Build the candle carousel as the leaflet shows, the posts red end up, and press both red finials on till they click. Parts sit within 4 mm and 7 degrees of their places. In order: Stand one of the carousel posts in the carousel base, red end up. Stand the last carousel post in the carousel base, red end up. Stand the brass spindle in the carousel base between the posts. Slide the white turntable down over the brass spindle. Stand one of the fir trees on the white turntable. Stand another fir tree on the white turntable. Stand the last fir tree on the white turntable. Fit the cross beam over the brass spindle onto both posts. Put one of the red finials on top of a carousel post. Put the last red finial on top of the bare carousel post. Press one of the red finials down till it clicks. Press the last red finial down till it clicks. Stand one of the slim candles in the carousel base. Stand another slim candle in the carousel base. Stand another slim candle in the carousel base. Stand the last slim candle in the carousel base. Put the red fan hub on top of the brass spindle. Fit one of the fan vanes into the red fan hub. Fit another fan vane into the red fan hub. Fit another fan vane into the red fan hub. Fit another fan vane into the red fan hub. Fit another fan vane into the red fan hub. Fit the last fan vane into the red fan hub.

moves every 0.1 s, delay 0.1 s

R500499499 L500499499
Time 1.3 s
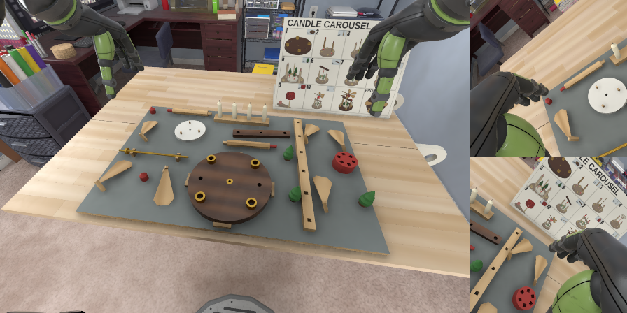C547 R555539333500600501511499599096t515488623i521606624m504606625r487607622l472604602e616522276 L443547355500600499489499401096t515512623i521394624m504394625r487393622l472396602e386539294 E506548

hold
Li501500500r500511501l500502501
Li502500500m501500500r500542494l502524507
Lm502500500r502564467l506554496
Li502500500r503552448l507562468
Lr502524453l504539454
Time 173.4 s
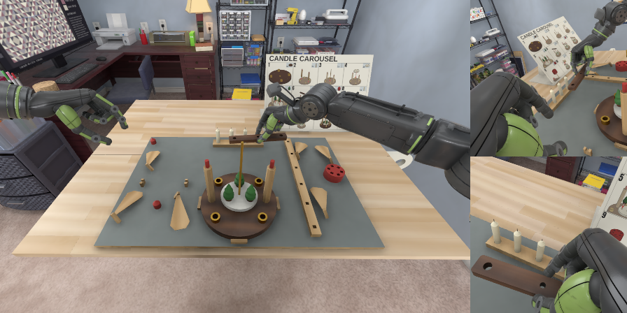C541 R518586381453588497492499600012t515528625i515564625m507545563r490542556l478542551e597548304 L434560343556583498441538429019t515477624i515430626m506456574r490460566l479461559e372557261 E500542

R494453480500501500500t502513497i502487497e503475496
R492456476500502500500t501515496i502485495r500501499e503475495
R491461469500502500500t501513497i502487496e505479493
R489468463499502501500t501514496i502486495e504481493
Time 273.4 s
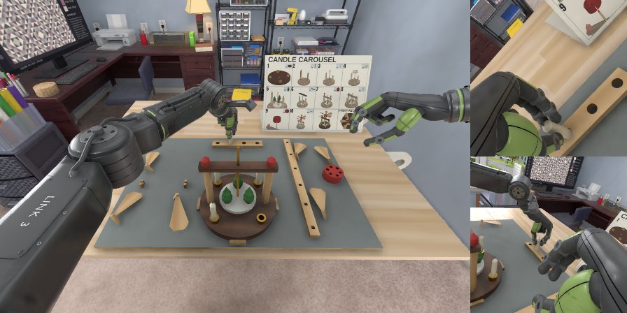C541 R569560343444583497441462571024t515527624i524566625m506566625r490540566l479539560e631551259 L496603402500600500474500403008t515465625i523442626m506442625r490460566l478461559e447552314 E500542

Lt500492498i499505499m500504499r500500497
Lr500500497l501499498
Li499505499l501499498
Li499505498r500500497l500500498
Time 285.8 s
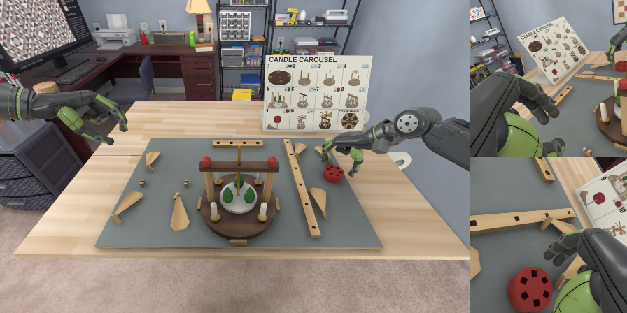C541 R578602364500600500436500577071t514503624i524590625m506590625r490540566l479539560e623554277 L434561343556583497441537429023t514473624i524434625m506434625r490460566l479461560e370550259 E500542

R500519499
R500515499
R500508499
hold
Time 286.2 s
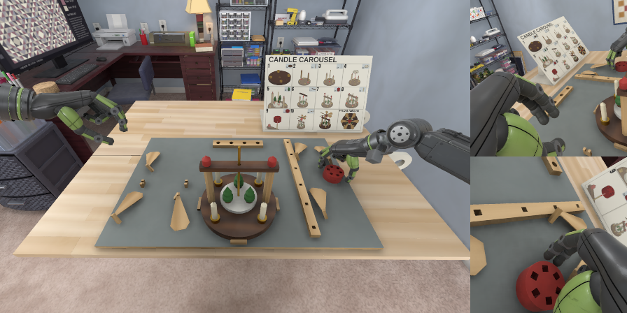C541 R577610364500600500436500577071t514503624i524590625m506590625r490540566l479539560e623557277 L434561343556583497441537429023t514473624i524434625m506434625r490460566l479461560e370550259 E500542

hold
Rt501507500i500495500m500495500
hold
Rt500507500i500495500m500495500
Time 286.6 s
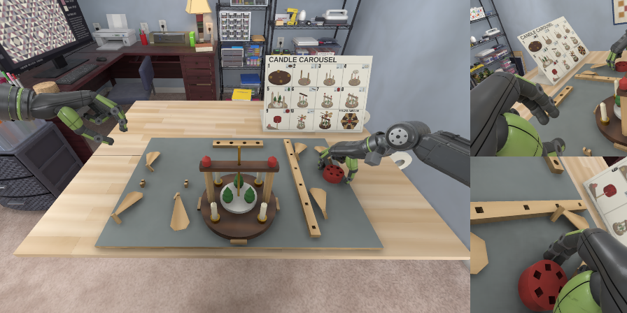C541 R577611364500600500436500577066t515506624i524587625m506587625r490540566l479539560e623557277 L434561343556583497441537429023t514473624i524434625m506434625r490460566l479461560e370550259 E500542

Rt500506500i500495500m500495500
Ri500495500m500495500
Rt500505500i500495500m500495500
Rt500500501i500499500m500499500
Rt500507500i500498500m500498500r500500499l500500499
Rt501514499i499495500m500495499r500500497l500500497
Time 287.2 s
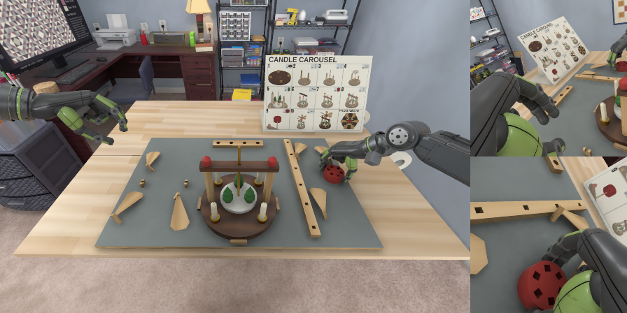C541 R577611364500600500436500577055t515511624i524581625m506582625r490540566l479539560e623557277 L434561343556583497441537429023t514473624i524434625m506434625r490460566l479461560e370550259 E500542

Rt501519497i499492499m500492498l501500497
Rr500500497
Rt501518497i499490499m500490498r500500497l501501498
Rl501500498
Rr500500497l500500498
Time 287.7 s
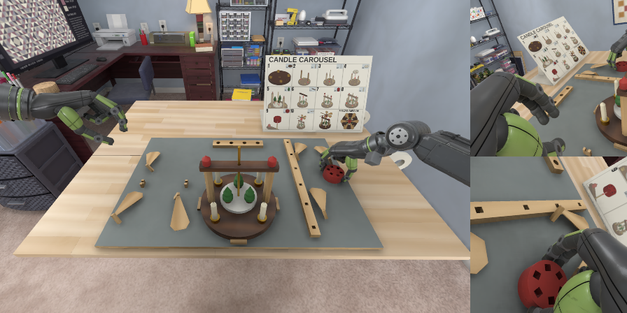C541 R578611364500600500436500577052t515514624i524581625m506581625r490540562l479540556e623557277 L434561343556583497441537429023t514473624i524434625m506434625r490460566l479461560e370550259 E500542

Rr500500497l500500498
R500498499
R500489499r500501497l500501498
R499478499
R492472496501499500500
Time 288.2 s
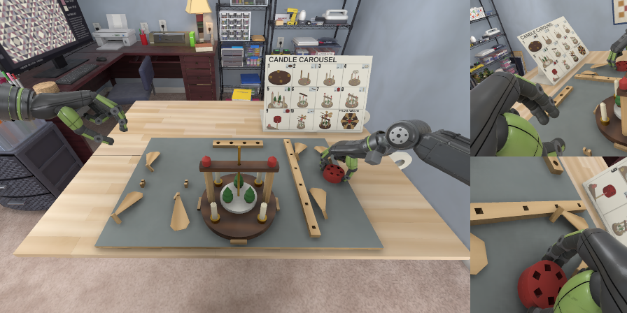C541 R577609364500600500436500577052t515514624i524581625m506581625r490540559l479540553e623557277 L434561343556583497441537429023t514473624i524434625m506434625r490460566l479461560e370550259 E500542

R483471493500497500500r500501499l500501498
R473468490500496500500
R465465488500495500500e496486508
R463464486500495500500r499501499
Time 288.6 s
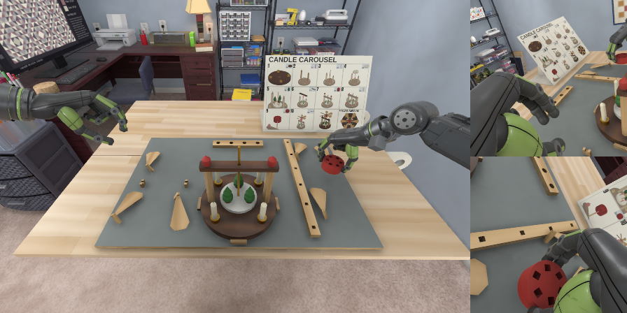C541 R570596361500600500434500575052t515514624i524581625m506581625r490542557l478542551e623553278 L434561343556583497441537429023t514473624i524434625m506434625r490460566l479461560e370550259 E500542

R462465486500495501500
R461466486500494501500
R461468485499494500500
R460469485499495500500
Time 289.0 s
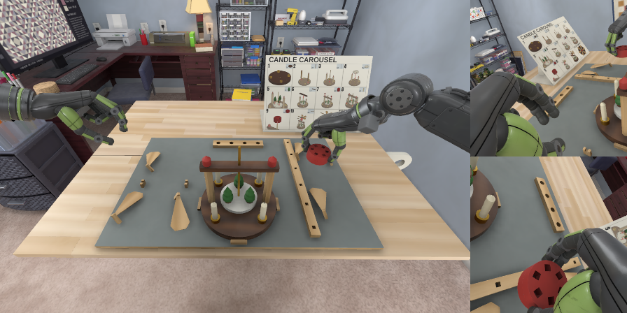C541 R554582355500600501428500569052t515514624i524581625m506581625r490542556l478542551e620548282 L434561343556583497441537429023t514473624i524434625m506434625r490460566l479461560e370550259 E500542

R459470485500495501500e485485517
R459470484500494501500e483482517
R459470484500494500500
R459471485500494500500
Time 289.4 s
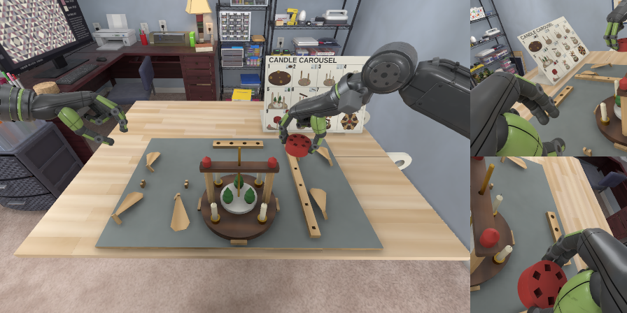C541 R536569348500600500422500563052t515514624i524581625m506581625r489542556l478542551e613541290 L434561343556583497441537429023t514473624i524434625m506434625r490460566l479461560e370550259 E500542

R459471485500495501500
R460471485500495501500
R460472484500495500500e472478515
R461481485500495500500
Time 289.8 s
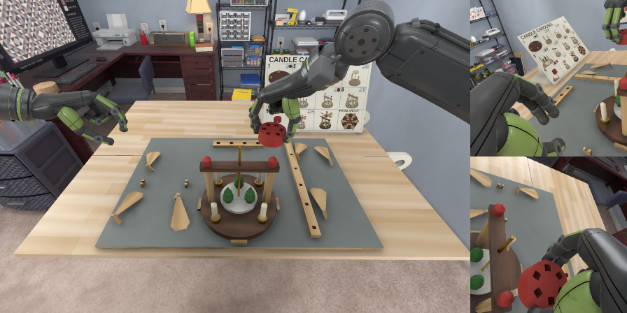C541 R518556342500600500417500556052t515514624i524581625m506581625r489542556l478542551e603534298 L434561343556583497441537429023t514473624i524434625m506434625r490460566l479461560e370550259 E500542

R466492486500495501500
R478504490500497501500
R491511494
R498508497
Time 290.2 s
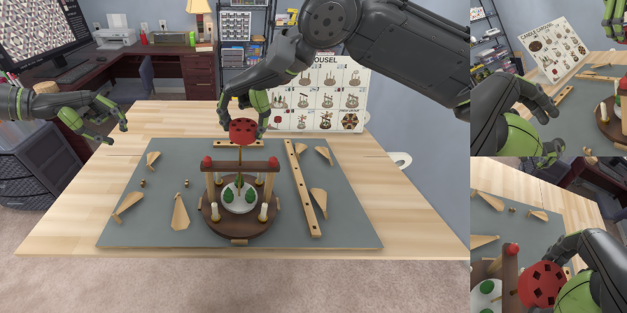C541 R503552336500600500414500550052t515514624i524581625m506581625r489542556l478542551e594529303 L434561343556583497441538429023t514473624i524434625m506434625r490460566l479461560e371550259 E500542

hold
hold
hold
hold
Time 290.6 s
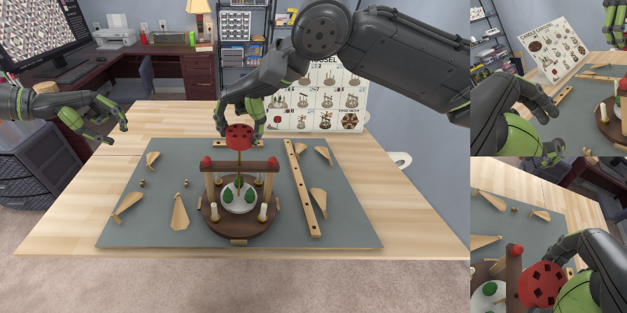C541 R502555336500600500414500550052t515514624i524581625m506581625r489542556l478542551e593530303 L434561343556583497441537429023t514473624i524434625m506434625r490460566l479461560e370550259 E500542

hold
R502499499
R503499499
hold
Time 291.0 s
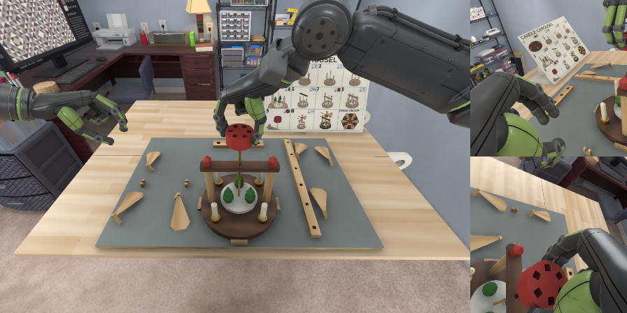C541 R502555336500600500414500550052t515514624i524581625m506581625r489542556l478542551e593530303 L434561343556583497441537429023t514473624i524434625m506434625r490460566l479461560e371550259 E500542

hold
hold
R501502498499499499500
R501505497499498498500
R501505498499498498500
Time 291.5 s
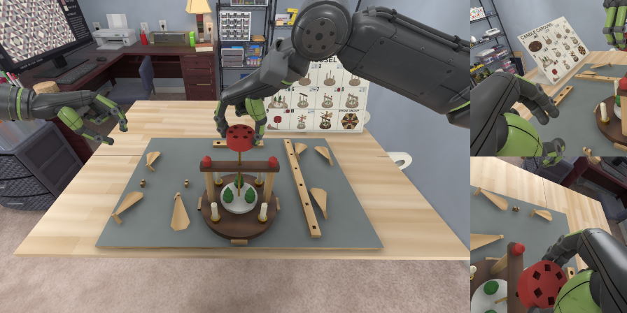C541 R502556336501600499413501550052t515514624i524581625m506581625r489542556l478542551e593530303 L434561343556583497441537429023t514473624i524434625m506434625r490460566l479461560e371550259 E500542

R501503499
R501502499
R501502498
R502504498
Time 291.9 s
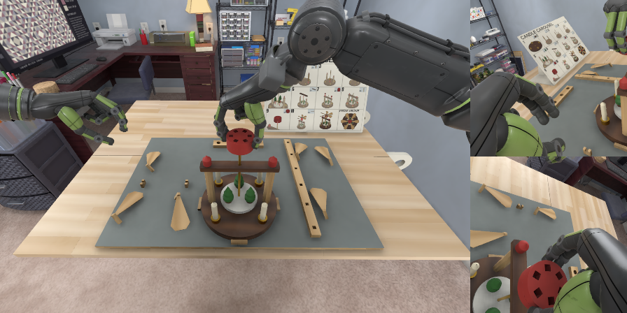C541 R502558335503600499413503548052t515514624i524581625m506581625r489542556l478542551e593531303 L434561343556583497441537429023t514473624i524434625m506434625r490460566l479461560e371550259 E500542

R502506499
R501506499
R501506499
hold
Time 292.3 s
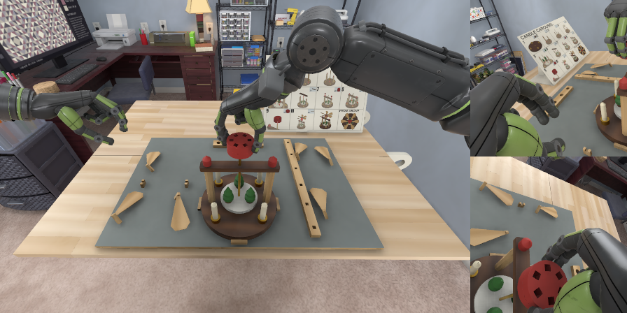C541 R502560335503600498413503548052t515514624i524581625m506581625r489542556l478542551e593532304 L434561343556583497441537429023t514473624i524434625m506434625r490460566l479461560e371550259 E500542

hold
hold
Rt500509499i500495500m500496500
Rt499500500i500499500m500499500
Rt500498500i500502500m500502500
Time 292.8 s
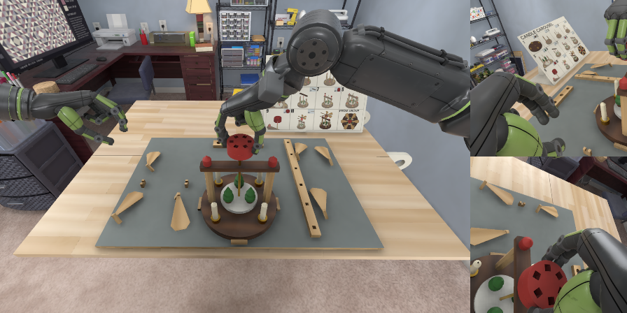C541 R503561335503600499413503548053t515513624i524581625m507581625r489542556l478542551e593533304 L434561343556583497441537429023t514473624i524434625m506434625r490460566l479461560e371550259 E500542

Rt500496500i500504500m500504500
Rt501491500i500510500m500510500r500499502l500499501
Ri500508500m500508500r501497503l501498505
Rt500494500i500504500m500504500r500499506l500499504
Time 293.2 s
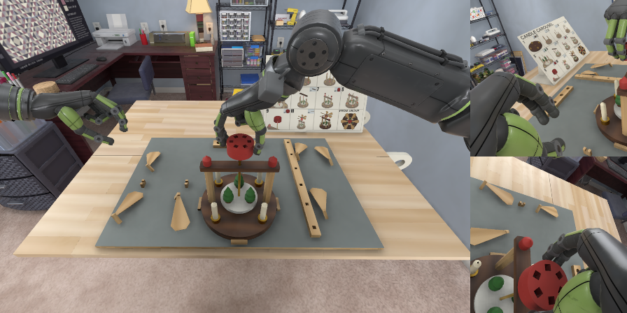C541 R503561335503600499413503548066t515507624i524588626m507588625r490542557l478541551e593533304 L434561343556583497441537429023t514473624i524434625m506434625r490460566l479461560e371550259 E500542

Rr500499504l501498504
Rr500500503l500499504
Rt500501500r500500502l501499504
Rt500501500r500500502
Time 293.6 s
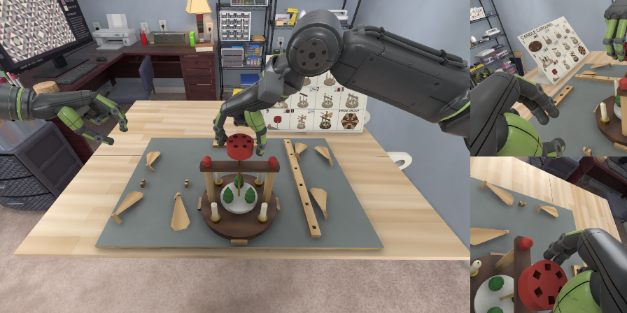C541 R503561335503600499413503548072t515503624i524590626m507590625r490540562l478539557e593533304 L434561343556583497441537429023t514473624i524434625m506434625r490460566l479461560e371550259 E500542

Rr500500502
Rr500500502l500500501
R501495499r500500502
R502488499r500500502
R502484499
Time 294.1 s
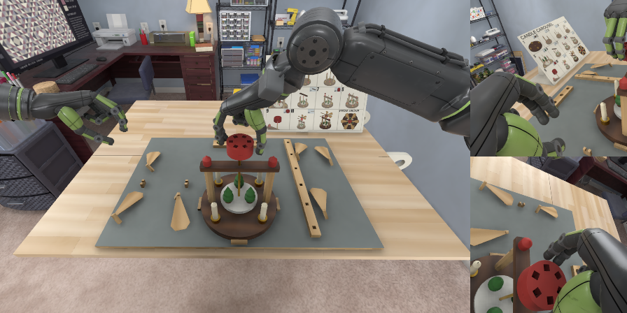C541 R502560335502600498413503548071t515504624i524590626m507590625r490540565l478539559e593532304 L434561343556583497441537429023t514473624i524434625m506434625r490460566l479461560e371550259 E500542

R502485499
R501489499
hold
hold
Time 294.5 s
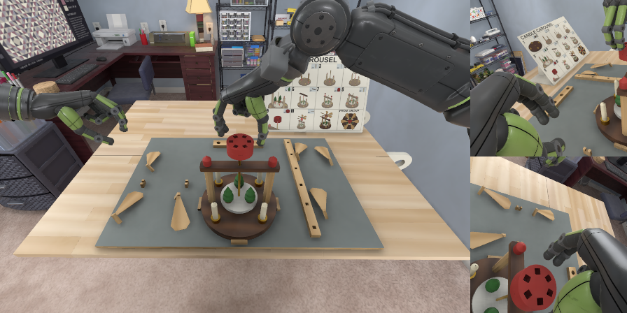C541 R503554335502600499413503548071t515504624i524590626m507590625r490540566l478539559e592530303 L434561343556583497441537429023t514473624i524434625m506434625r490460566l479461560e371550259 E500542

hold
Ri499501500m500499500
Rt500496500i498505500m499487497
Rt500491500i495511500m498466482
Rt500486499i494512499m499460463
Rt500488499i493510498m501468458
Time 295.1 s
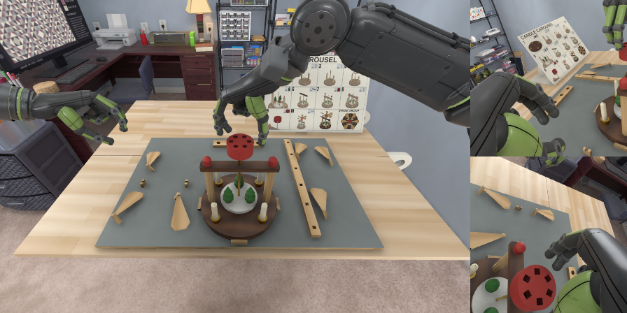C541 R503555335503600499413503548070t515500624i522596626m505574621r490540566l478539559e592530303 L434561343556583497441537429023t514473624i524434625m506434625r490460566l479461560e371550259 E500542

Ri496505498m501486471
hold
Rm500499494
Rm500500495
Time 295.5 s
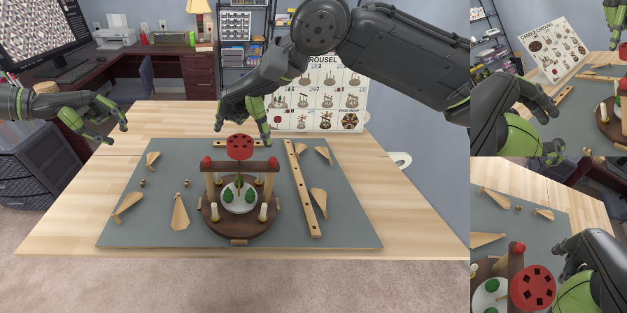C541 R503555335503600499413503548070t515488623i515603625m506543579r490540566l478539559e592530303 L434561343556583497441537429023t514473624i524434625m506434625r490460566l479461560e371550259 E500542

hold
R506497501t500514501i499491500
R518493507501497498500t500516501i499489500e506497496
R530493514502493495500t500515501e509498494
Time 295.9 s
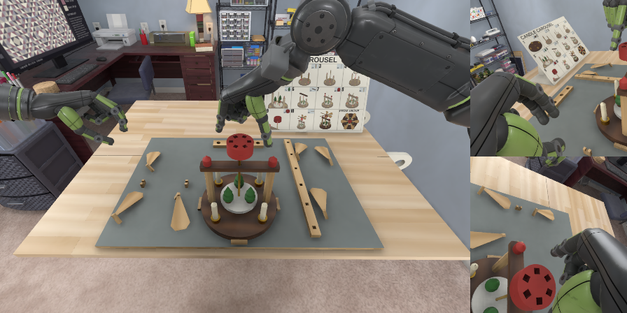C541 R503554336503600499413503548066t515491624i515601625m506543574r490540566l478539559e593530303 L434561343556583497441537429023t514473624i524434625m506434625r490460566l479461560e371550259 E500542

R538501519503491494500t500512500i500490500
R543510522503491493500t500514500i501488500
R545514523503490493500t500513500i501488500
R545514522502490492500t500511500i500489500
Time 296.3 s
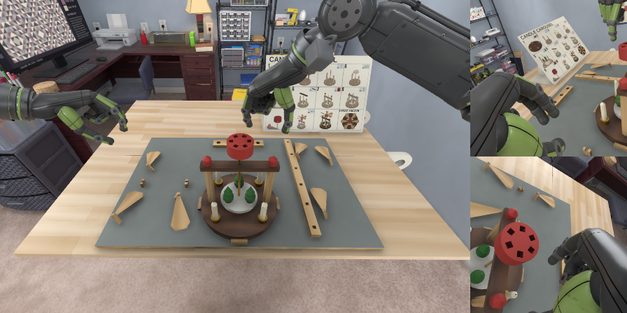C541 R519555345511599503408509538039t515510625i515584626m506543574r490540566l478539559e598531301 L434561343556583497441537429023t514473624i524434625m506434625r490460566l479461560e371550259 E500542

R544514521502490492500t500509500i500488500
R543514521503490493500t500508500i500488500e508506496
R544515522503490493500t500509500i500492500e507505496
R543518521503490492500t500503500i500495500e505505497
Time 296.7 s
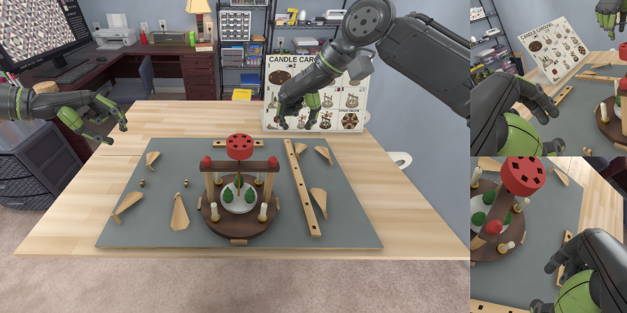C541 R538561355521597509405518524019t515523625i515570626m506543574r490540566l478539559e602536299 L434561343556583497441537429023t514473624i524434625m506434625r490460566l479461560e370550259 E500542

R541525519503490492500t500504500i500496500e504510499
R537530518503490492500t500502499i500496499
R532536515503490492500t500507498i500492498m500500499r500500498l501500499
R529540513503490492500t500501500i500498500m500501500r500501500l501500500
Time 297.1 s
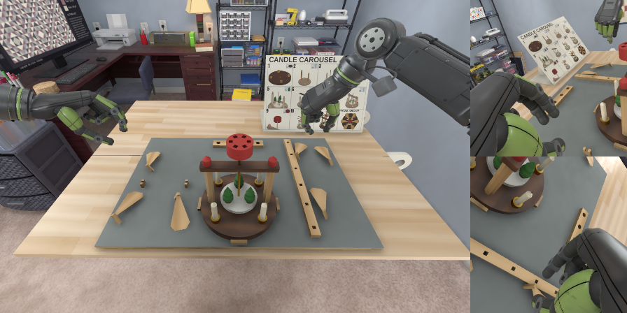C541 R556572365530594517405528510011t515528624i516564625m506543574r490540566l478539559e604540298 L434561343556583497441537429023t514473624i524434625m506434625r490460566l479461560e370550259 E500542

R527541512503490492500t500505499i500495499m500500499r500500499l500500499
R526541511503490493500t501508498i501492498m500500497r500500497l500500498
R524539510502491493500t500499501i499503501m500500501r500500501l500500501
R521533509502492494500e498509503
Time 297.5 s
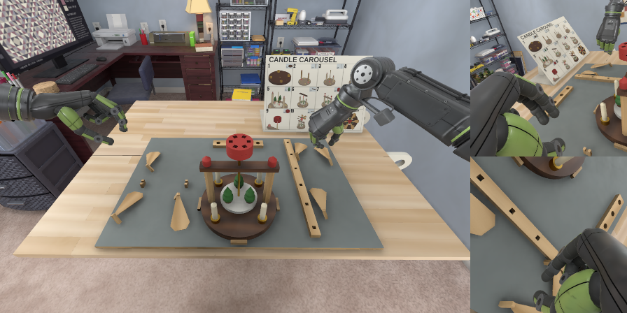C541 R568590372537589526408539497002t515534623i516558624m506543573r490540565l479539558e606548297 L434561343556583497441537429023t514473624i524434625m506434625r490460566l479461560e370550259 E500542

R515524507502494496500r500500502
R510515504501497497500i500503500
R505507500t500499500
hold
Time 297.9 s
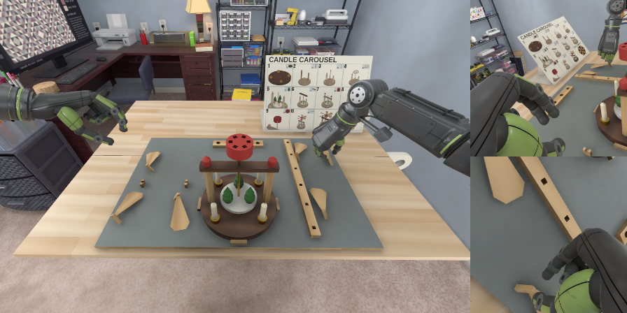C541 R575602376541586531412546490008t515530625i515563626m506544574r490540566l479539560e605551298 L434561343556583497441537429023t514473624i524434625m506434625r490460566l479461560e370550259 E500542

R500498499501499500500
hold
R501499499500500500500
R502502500
